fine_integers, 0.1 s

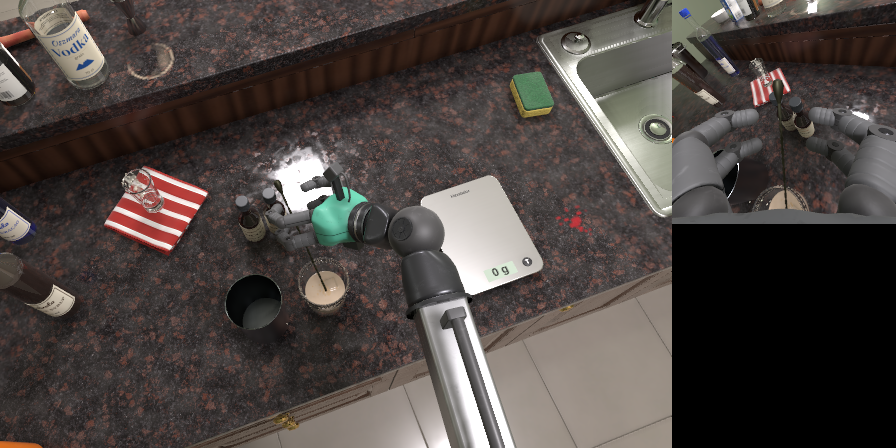R 1101 25 193, 65 56 -51, 47 -83 -30, 50, tips 18 -33 132, 18 33 132, -18 32 132, -18 -33 132. Camera 709 58 952, 40 -11 -91, -33 -94 -4
110101,2495,19311,-23308,-4157,-11621,4953,1809,-3280,13212,1842,3273,13200,-1842,3236,13174,-1842,-3291,13184

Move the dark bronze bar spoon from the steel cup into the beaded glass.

110104,2488,19291,-23289,-4153,-11638,4957,1810,-3207,13177,1842,3319,13201,-1842,3270,13182,-1842,-3325,13192
